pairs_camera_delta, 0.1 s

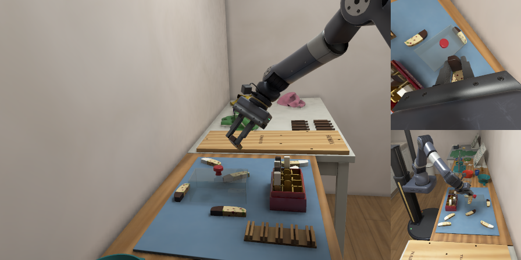R 120 24 945, -58 81 7, -69 -53 49, 26. Base. Camera 463, -8 -96 -27

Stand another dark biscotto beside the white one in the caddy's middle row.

position x=+37 y=-24 z=-30 rotation rx=-9.1 ry=+9.3 rz=+13.8 grip=-2 | base forward=+0 left=+0 turn_left=+0.0
